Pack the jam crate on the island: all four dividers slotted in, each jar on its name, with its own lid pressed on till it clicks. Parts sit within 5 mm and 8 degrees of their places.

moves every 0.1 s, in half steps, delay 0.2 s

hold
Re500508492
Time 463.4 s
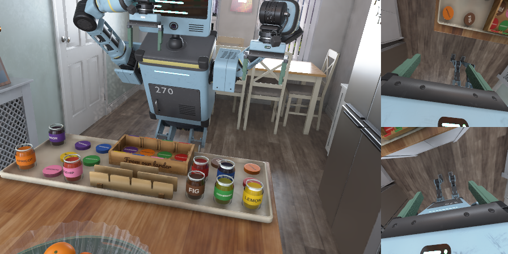C523 R458546548500600500403500523110e393522577 L563559496500600499403500524110e599520563

Re501520479
Re503530470
Re506530470
hold
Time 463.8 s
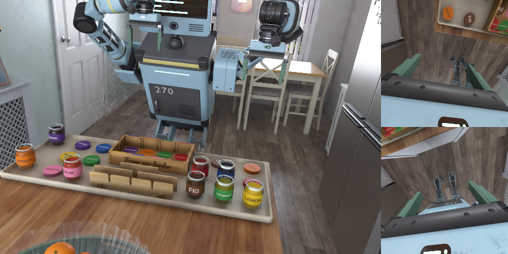C523 R457546548500600500403500524110e393525574 L563559496500600500403500524110e599520563

hold
hold
B502500500
B511502502
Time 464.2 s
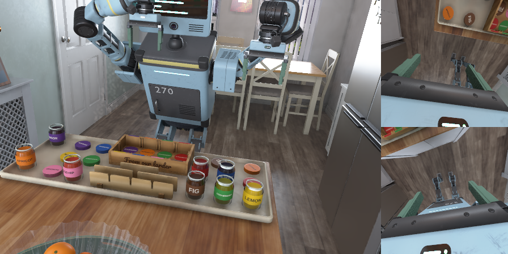C523 R457546548500600500403500524110e394528572 L563559496500600499403500524110e599520563

B524505504
B537507505
B547509506
B556511508
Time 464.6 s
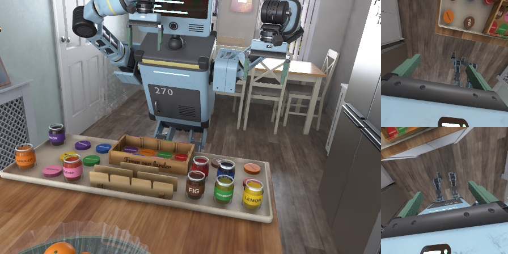C523 R458546540500600499403500523110e394527562 L564558488500600499403500523110e599520555

B560512509
B561512509
B560512508
B556511508
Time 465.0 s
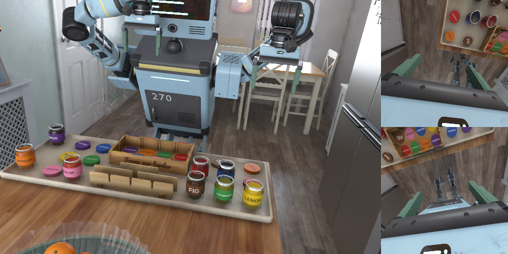C523 R459546512500600500402500520110e395528533 L567559464500600499402500521110e600520532

B549510507
B539508506
B526505504
B513502502
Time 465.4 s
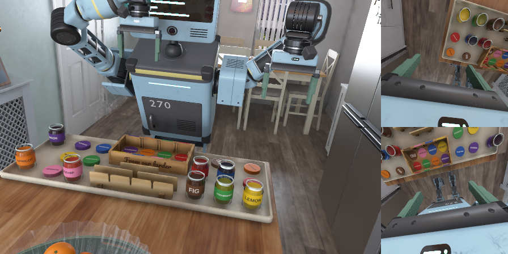C523 R461546489500600500402500518110e396528509 L570559442500600500402500519110e601520512

hold
hold
hold
hold
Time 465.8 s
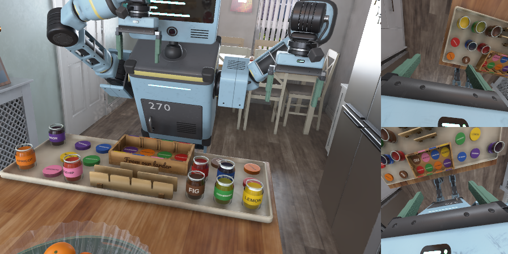C523 R461546486500600500402500518110e396528506 L570559440500600500402500518110e601520509

hold
hold
hold
R499502499500502500460 L504502504500500500460
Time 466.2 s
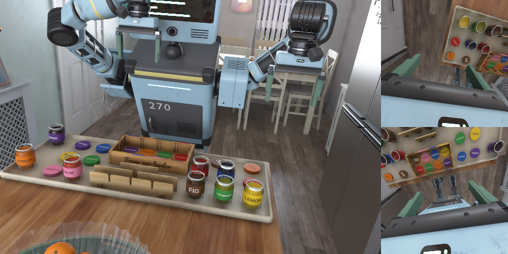C523 R461546486500600500402500518110e396528506 L570559440500600500402500518110e601520509

R485516484500516500460 L523510516500500500460
R471532467500532500460 L548520531500500500460
R457546452500548500460 L569530546500500500460
R451554444500556500460 L580534555500500500460
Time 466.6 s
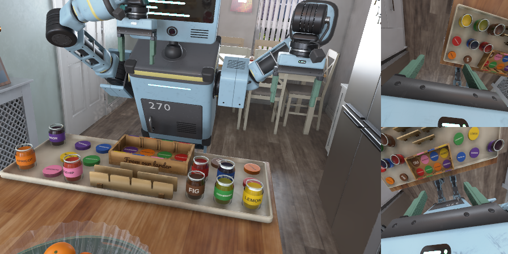C523 R458550483500600500404500529075e393529506 L575561444500600499402500518079e606523513

R447560440500560500464 L583538558500500500460
R446560441500560500500e465524505 L581540557e557556562
R446558441500558500500 L580542558e543544568
R449554444500556500500 L575540557e542556561
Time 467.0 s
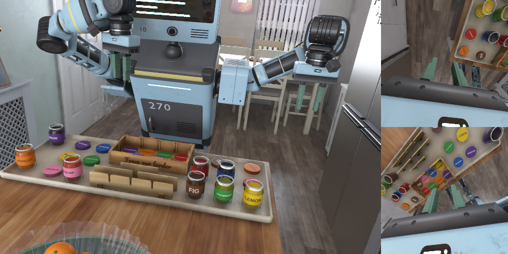C523 R447562470500600500426500567024e385536506 L593569456500600499402500518025e621536525

R456548451499550501500 L563538550e544584538
R465538459499540501500 L551534539
R470534464500534500500 L545530534
R468534464499536499500 L539532537501500499500
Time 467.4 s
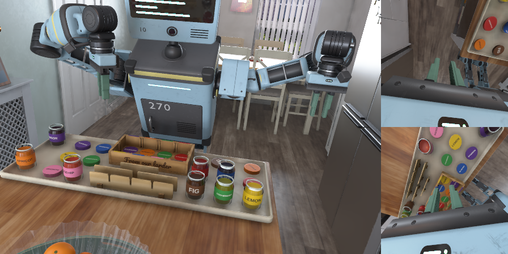C523 R438572459500600500455500589024e381540506 L606577466500600499402500518025e630551535

R463540460499540501500 L537542543
R460544457500542500500 L537550545
R459550453500546500500 L511560538
R454556449500550500500 L468568522
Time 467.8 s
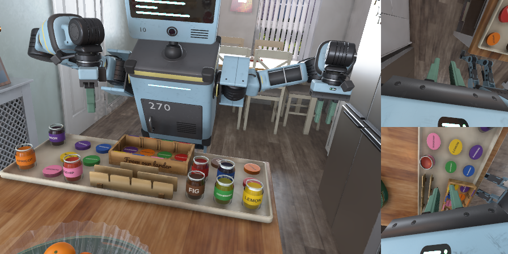C523 R430581451500600500482500598024e379545505 L614586475500600499402500518025e631553547

R459556453499544501500e497516494 L429560502
R469546466499532501500e497512497 L409544483
R485526481499518501500 L401528474
R496512493 L398522468
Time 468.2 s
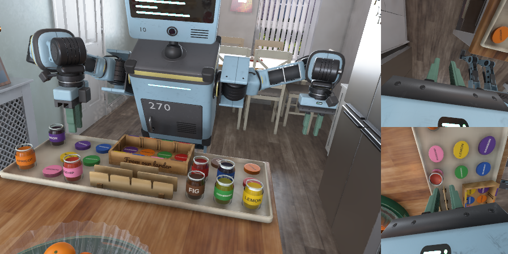C523 R422592441500600500514500599024e379549504 L602598476501600499402501518025e631555547

L405516466
L414512469500500503500
L421510470e470612379
L424508470e460574394
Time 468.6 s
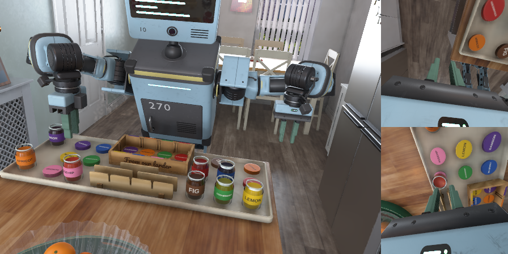C523 R421593441500600500517500599024e379550503 L582602469500600499402500518025e631573523

L424502470e459532409
L421504470e456510418
L412504465e449504417
L402506461e436498413
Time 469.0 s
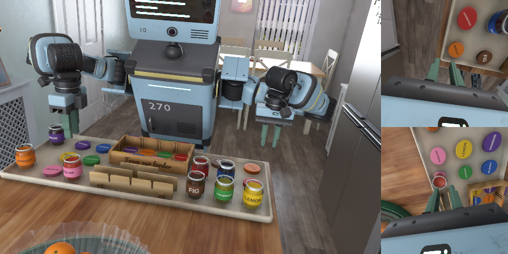C523 R421593441500600500517500599024e379550503 L566603463500600499402500518025e622584502

L398506460e431488416
L398504460e432476426
L398502457e431460433
L400500458e429450442
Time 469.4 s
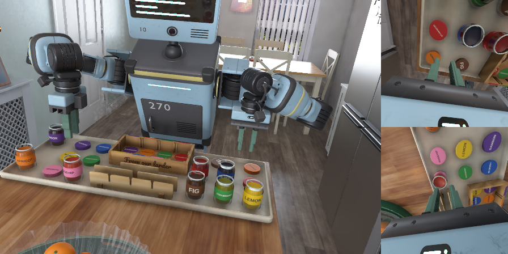C523 R421594441500600500517500599024e379550503 L544604454500600500402500518025e608581484

L400502458e422448446
L401502457500500500500e421446453
L401502457e416460458
L399498455e407476459
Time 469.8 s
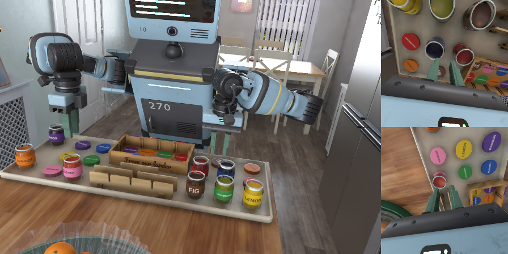C523 R421593441500600500517500599024e379550504 L523605444500600500402500518025e592570472

L399500455
L399498455
L398500457
L401500457
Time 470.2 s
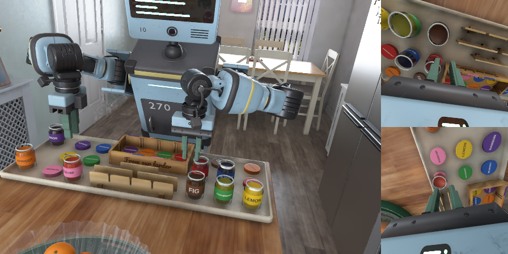C523 R421593441500600500517500599024e379550503 L501604435500600500402500517025e570566463

L399500455
L408498458
L427500467
L450500478
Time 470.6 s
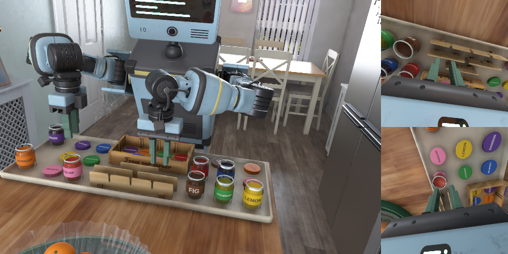C523 R421593441500600500517500599024e379550504 L481604425500600501402500518025e546565461

L476500488
hold
hold
hold
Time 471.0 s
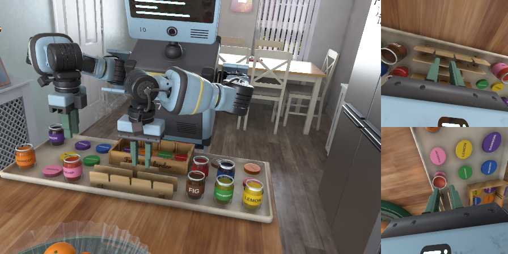C523 R421593441500600500517500599024e379550503 L474604422500600500402500518025e537565462

L501504499500520500500e503496500
L501506499500540500500
L501506499500554500500
L503506500500562500500
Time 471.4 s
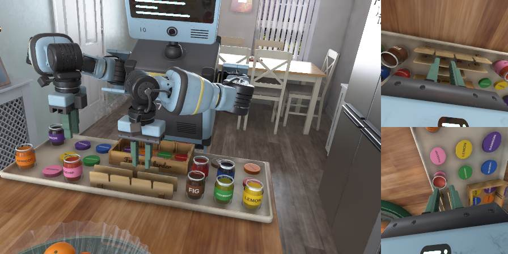C523 R421593441500600500517500599024e379550503 L474605422500600500405500532025e538564462

L503506500500568500500
L501508499500568500500
L500508500500568500500e503500500
L500508500500568500500e503498500
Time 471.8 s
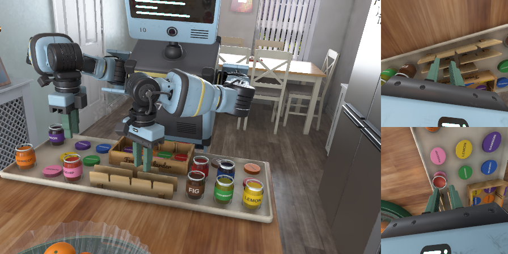C523 R421593441500600500517500599024e379550504 L475606422499600500430500572025e538566462

L501506499500568500500e503502500
L503512500500566500500
L503514500500566500500
L500520500500566500500
